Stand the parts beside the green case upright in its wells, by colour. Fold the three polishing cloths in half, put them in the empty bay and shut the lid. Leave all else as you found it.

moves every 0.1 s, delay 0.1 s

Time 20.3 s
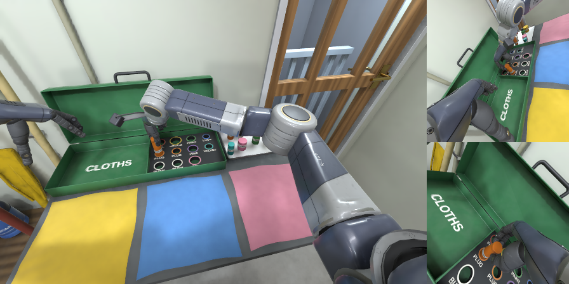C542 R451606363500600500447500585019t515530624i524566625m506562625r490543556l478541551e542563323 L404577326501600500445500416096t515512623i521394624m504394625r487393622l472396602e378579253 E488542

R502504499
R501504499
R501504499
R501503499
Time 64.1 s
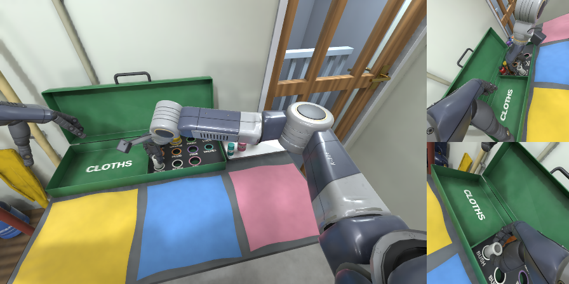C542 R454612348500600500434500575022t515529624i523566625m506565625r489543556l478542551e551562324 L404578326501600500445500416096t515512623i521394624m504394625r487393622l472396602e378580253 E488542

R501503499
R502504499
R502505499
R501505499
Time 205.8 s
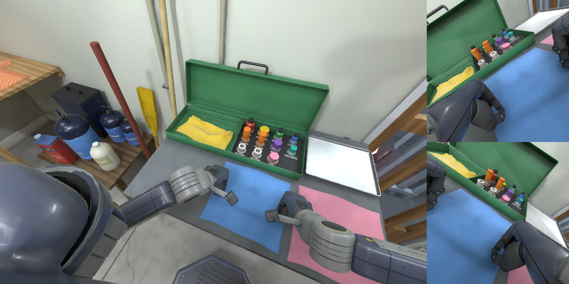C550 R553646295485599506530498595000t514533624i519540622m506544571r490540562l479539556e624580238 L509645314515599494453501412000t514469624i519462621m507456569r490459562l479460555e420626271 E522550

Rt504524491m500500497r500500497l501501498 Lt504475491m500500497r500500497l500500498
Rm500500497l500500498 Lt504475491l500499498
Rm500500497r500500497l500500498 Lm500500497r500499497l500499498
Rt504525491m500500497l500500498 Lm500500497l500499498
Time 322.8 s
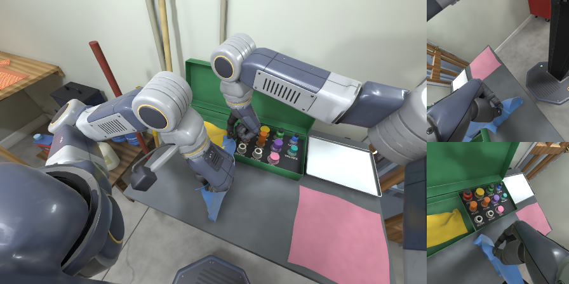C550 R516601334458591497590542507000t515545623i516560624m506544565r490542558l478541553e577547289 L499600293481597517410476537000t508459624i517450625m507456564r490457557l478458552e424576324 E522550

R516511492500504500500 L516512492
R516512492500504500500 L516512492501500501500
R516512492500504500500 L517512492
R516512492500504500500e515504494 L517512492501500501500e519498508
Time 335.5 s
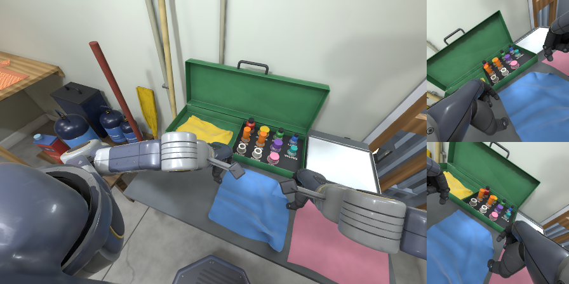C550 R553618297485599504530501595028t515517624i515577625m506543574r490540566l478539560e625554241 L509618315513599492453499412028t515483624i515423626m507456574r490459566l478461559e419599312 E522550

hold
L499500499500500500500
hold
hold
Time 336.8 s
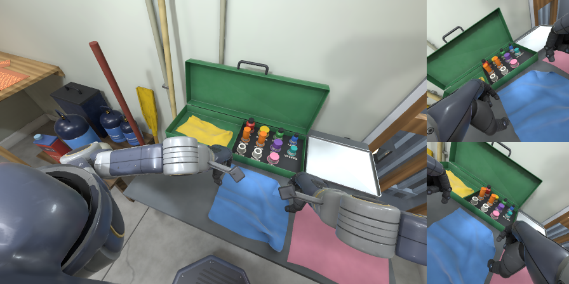C550 R553623296485599504530500595028t515517624i515577625m506543574r490540566l478539560e625557241 L509623315513599493453500412028t515483624i515423626m507456574r490459566l478461559e418601309 E522550

R500520495 L503520497
R500520495 L504520498
R500520494 L504520498
R501520495e501514497 L503520497
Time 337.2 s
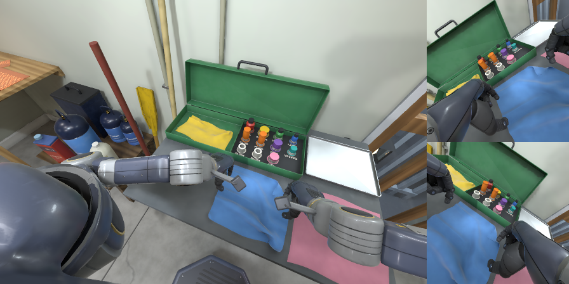C550 R554632294485599504530501595028t515517624i515577625m506543574r490540566l478539560e626565240 L511632314513599493453500412028t515483624i515423626m507456574r490459566l478461559e417605306 E522550

R501520496e499513499 L502520498e497503495
R500519497e499513500 L501519498e496502495
R499516498e499512500 L500516499e496502494
R499513499e499510500 L500513499e497502495
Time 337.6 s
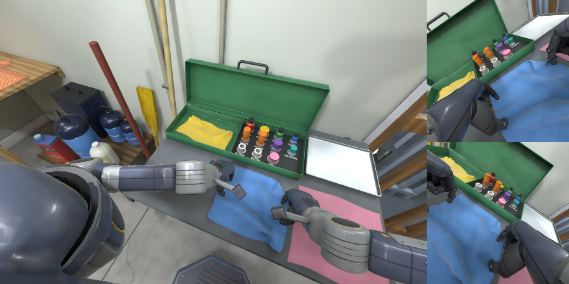C550 R554641293485599504530501595028t515517624i515577625m506543574r490540566l478539560e625570240 L512640314513599493453500412028t515483624i515423626m507456574r490459566l478461559e415606303 E522550

R500508499e499506500 L499508499
R500505499e500503500 L499504499
L500502499
hold
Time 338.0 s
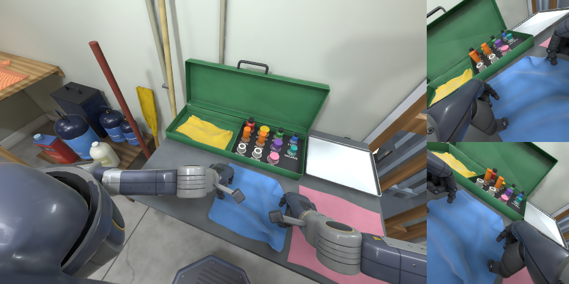C550 R554644293485599504530501595028t515517624i515577625m506543574r490540566l478539560e625572240 L512644314513599493453500412028t515483624i515423626m507456574r490459566l478461559e415607302 E522550

hold
hold
R500500500
R499501500 L500502499
R499502499 L500503499
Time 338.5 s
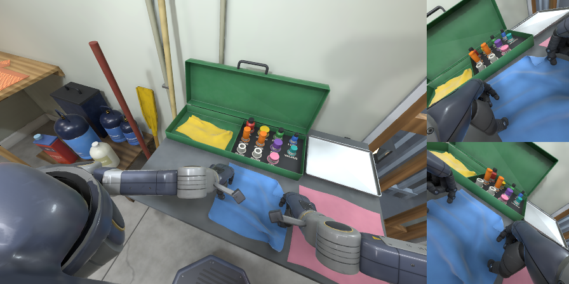C550 R554644293485599504530500595028t515517624i515577625m506543574r490540566l478539560e625572240 L512644314513599493453500412028t515483624i515423626m507456574r490459566l478461559e415607302 E522550

R499503499 L500503499
R499503499 L500503499
R499503499 L500504499
R499503499
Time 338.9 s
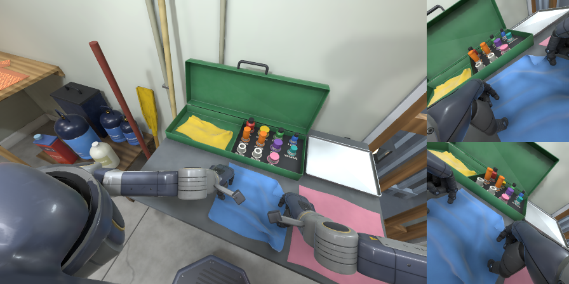C550 R554645293485599505530500595028t515517624i515577625m506543574r490540566l478539560e625573240 L512645314514599493453500412028t515483624i515424625m507456574r490459566l478461559e415607302 E522550

R499503499
L500503499
hold
Rt500499501
L500502499
Ri501500500
hold
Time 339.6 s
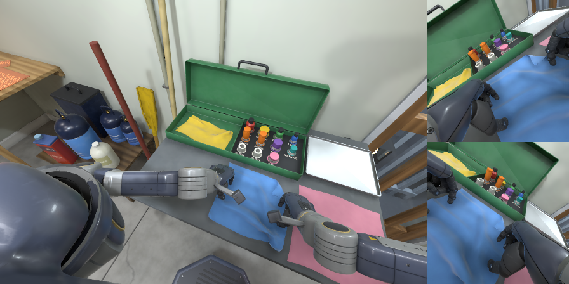C550 R554645293485599505530500595028t515517624i515577625m506543574r490540566l478539560e625573241 L512645314514599493453500412028t515483624i515423625m507456574r490459566l478461559e415607302 E522550

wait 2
Rt500505500i500495500 Lt500494500i500505500
R500502499
L500503499i500505500
Rt500506500i500495500 Lt500499500i500506500
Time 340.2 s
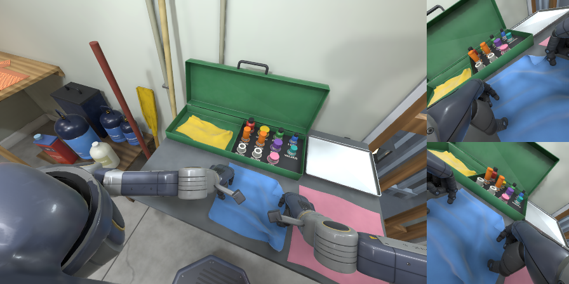C550 R554645293485599504530500595026t515518625i515575625m506543574r490540566l478539560e625573240 L513645314514599493453500412027t514483625i515425626m507456574r490459566l478461559e415607302 E522550

R499503498i500495500 Lt501499500i501506500
Rt500506500i500495500 L499503500i501507500
R500503499t500507500i500494500 L499503499i501508500
Rt500508499i500493499 Lt501493499i501508498
Rt501506499i501492499 Lt501485497i502516496m500500498r500500498l501500498
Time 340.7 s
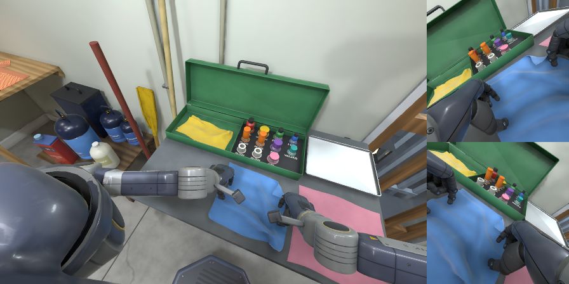C550 R554645293485599504530500595025t514520625i514575626m506543574r490540566l478539560e625573240 L513645314514599493453500412027t515484625i515427626m507456574r490459566l478461559e415607302 E522550

Rt501504499i501492500 Lt502477495i503522493m500500497r500500497
Ri500495500 L500502500t502478495i502517495m500500497l501499497
Ri500495500 Lt501485497m500500497r500500497
Rt500501500i500494500 L500500499t500492498i500505499m500500497r500500497l501500498
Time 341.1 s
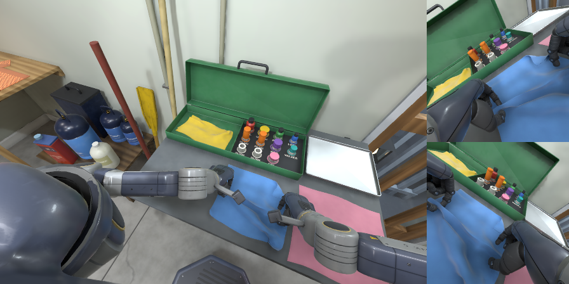C550 R554645293485599505530500595017t515523625i515566625m507543574r490540566l478539560e625573240 L512646314513599493453500412000t517464621i518448620m507456571r490459563l479460557e415607302 E522550

L500501498t500492498i500506499m500500497l500500498
Ri501494500 L500502499t500491498i501507498m500500497r500500497l500500498
R499504497t500507499i501493498 Lt501490497i502509497m500500497l500500498
Rt501515497i502485495m500500497r500500497l501501498 Lt501489497i502510497m500500497r500499497l500499498
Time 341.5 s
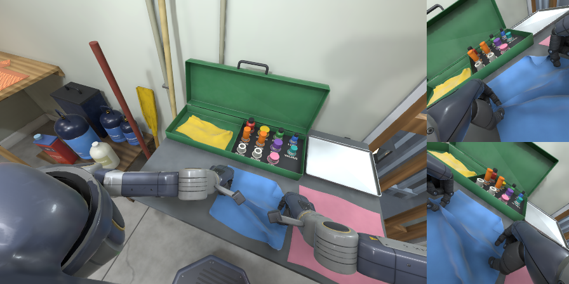C550 R554645294485599505530499595016t515523625i515564626m507543574r490540566l478539560e625574240 L513646314514599493453500412000t516463622i517448622m507456567r490459559l479460554e415607302 E522550

Rt502521494i504478492 L499503499i502511496m500500497l500499498
Rt501517495i503480493m500500497r500500497l501500497 Lt501488496i501511496l500499498
Rm500500497r500500497l501500497 Lt501487496i501512496m500499498r499499499
R500502500t501511496i501491496m500500497r500500497 L500503499r499499499l500499499
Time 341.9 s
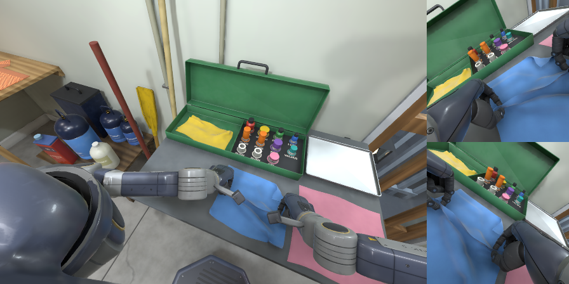C550 R553646293485599505530500595000t516536622i517550622m507543571r490540563l479539557e625574240 L512646314514599493453500412000t516462622i517448623m507456564r490459557l478459552e415607302 E522550

R500503500t502512496i502490496m500500497r500500497l500500498 Li502513495
Ri502489496m500500497r500500497l500500498 Lt501485495i502514494r500499499
Rt501513496m500500497l500500498
Ri502488495m500500497r500501497l500501498
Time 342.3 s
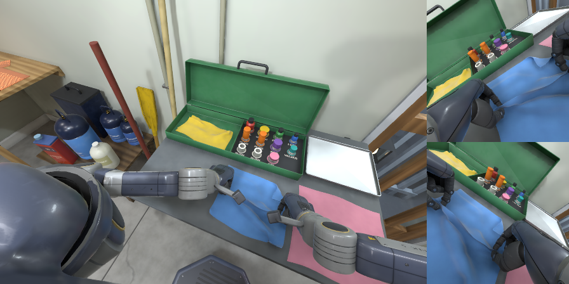C550 R553646293485599504530500595000t515536622i518550623m507544567r490540559l479540554e625574241 L513646314514599493453500412000t515462623i517448623m507455562r490457556l478458551e415607302 E522550

Rt502514496i502488495m500500497l500501498
Ri502487494
Rt501515495m500501498r500501499l500501499
Ri501486494
Rm500501499r499501499l500501499
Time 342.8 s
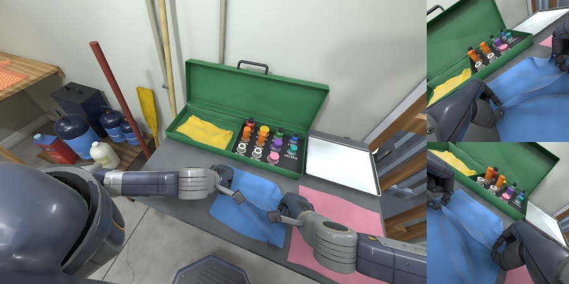C550 R554646293485599504530500595000t516536623i520549624m507545563r490542556l478542551e625574241 L513645314514599493453500412000t515462623i517448623m507455562r490457556l478458551e415607302 E522550

Rr499501499
Rt501516495r499502499
R499504499i500486493
R499503499t500514496i499488495r500501500 L499503499t501487496i502512495
R500502499t501512496i500489495 L499502499t501489496i502511496
R501499499i502489496 L499499499t501490497i502510497
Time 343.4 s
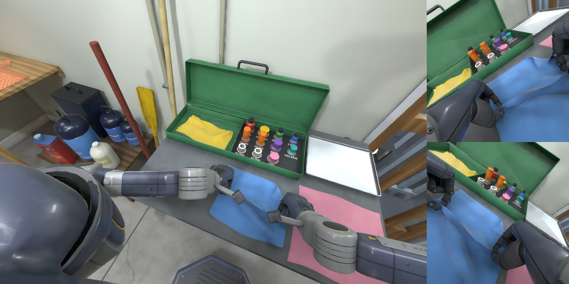C550 R553645293485599504530500595000t515537623i517550624m507545563r490543556l478542551e625574240 L513645314514599493453500412000t516462623i517448624m507455562r490457556l478458551e415607302 E522550

R501496499t502511496i502490496 L499495498t501491497i502509497
R500490499t501509497i501492497 L499490498500499500500
R499485499t501505499i501497499 L499486499
R499484499t501503499i500498499m500500501r500499501l501500501 L499484499t500490497
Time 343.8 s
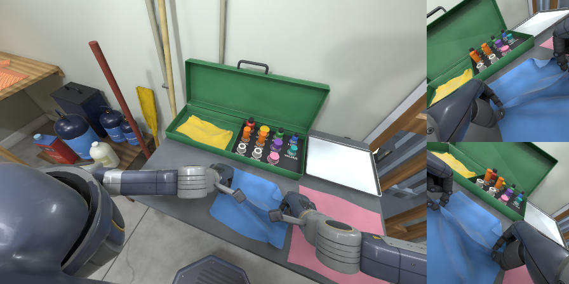C550 R554642293485599504530501595000t515536624i517550624m507545563r490543556l478542551e625571240 L512641313514599493454500411000t516463623i518449624m507455562r490457556l478458551e416607302 E522550

R499484499m500499502r500499502l501499502e501486502 L499484499
R500485500i500497499m500499503r500499502 L500485499
R500485501l500499502 L499485500t500491497
R499484501m500500502r500500501 L499484500i500508497
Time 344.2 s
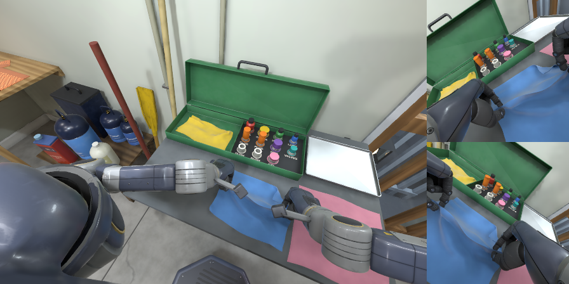C550 R554635293485599504530501595000t515536623i517550624m507544565r490542558l479541553e626566240 L512635314514599493454500411000t516463624i518449624m507455562r490457556l478458551e418607305 E522550

R499484501 L499484500
R499484501r500500501 L499485500e504494509
R499484501 L498485500499500500500
R500485501 L498484500
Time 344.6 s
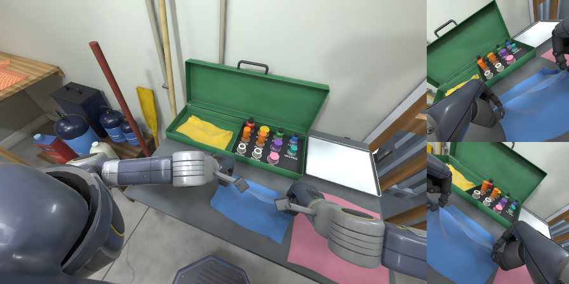C550 R553628294485599504530500595000t515535624i517550624m507544567r490542559l478541554e626561240 L512628314514599492454499411000t516463624i517449624m507455562r490457556l478458551e419604308 E522550

R500485501e499485500 L499484499
R499484501 L499485500
R499484501 L499485500
R499484501 L499484500
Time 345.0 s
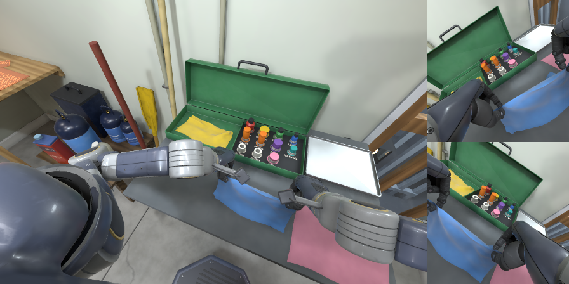C550 R553621295485599504530500595000t515535624i517550624m507544567r490542559l478541554e625555240 L511621314514599492454499411000t516463624i517449624m507455562r490457556l478458551e422602311 E522550

R499484501 L498484500
R499486501 L498486500
R500489501 L499488500
R500492501 L499491500
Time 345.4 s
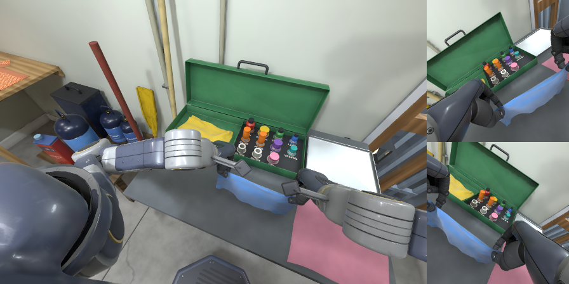C550 R553615296485599504530500595000t515535624i517550624m507544567r490542559l478541554e625552239 L511615315514599492454499411000t516463624i517449624m507455562r490457556l478458551e424600315 E522550

R500494500 L500495499
L500497499
hold
hold
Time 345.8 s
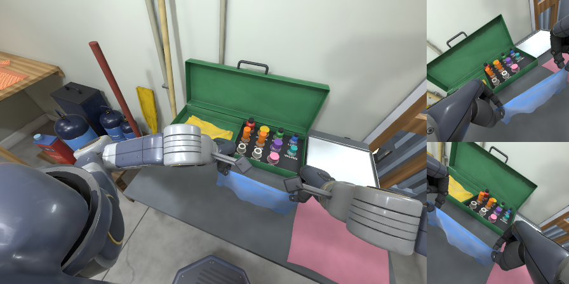C550 R553613296485599504530500595000t515536624i517550624m507544567r490542559l478541554e625551239 L511613315514599492454499411000t516463624i517449624m507455562r490457556l478458551e425599316 E522550

L499500499
R499499499
hold
hold
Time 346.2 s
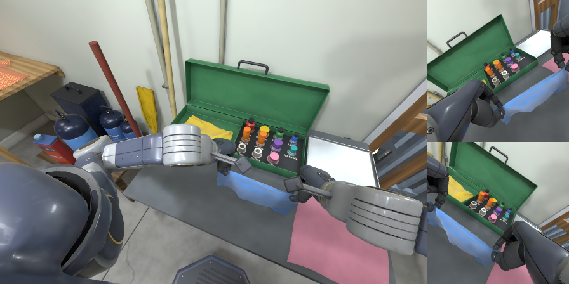C550 R553613296485599504530501595000t515536624i517550624m507544567r490542559l478541554e625551239 L511613315514599492454499411000t516463624i517449624m507455562r490457556l478458551e425599316 E522550

hold
hold
hold
hold
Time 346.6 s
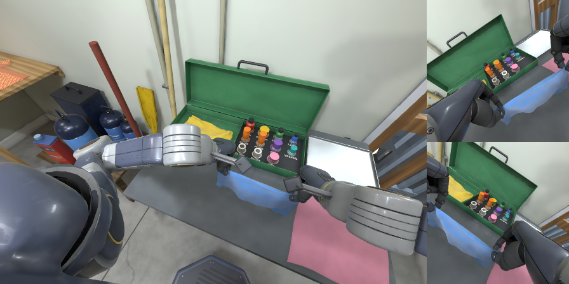C550 R553613296485599504530500595000t515536624i517550624m507544567r490542559l478541554e625551239 L511613315514599492454499411000t515463624i517449624m507455562r490457556l478458551e425599315 E522550

hold
hold
hold
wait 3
R497500500 L498499500
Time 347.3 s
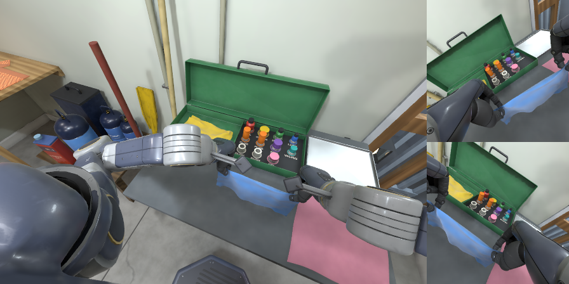C550 R553613296485599504530500595000t515536624i517550624m507544567r490542559l478541554e625551239 L511613315514599492454499411000t515463624i517449624m507455562r490457556l478458551e425599315 E522550

R495499502 L495499502
R491499504 L490499504e487497493
R486498507e491497523 L486499506501501500500
R480498510500500499500e486495533 L481498509
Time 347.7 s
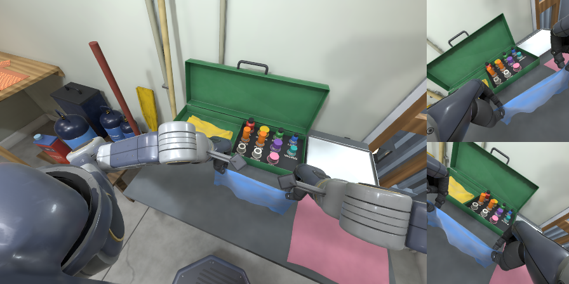C550 R549613298485599504530501595000t515536624i517550624m507544567r490542559l478541554e623550246 L507613317514599492453499411000t515463624i517449624m507455562r490457556l478458551e419599312 E522550

R476497511500499499500 L477497511
R475497512500499499500 L475497511500501501500
R476498512500499499500 L475498511
R477498512 L476498512
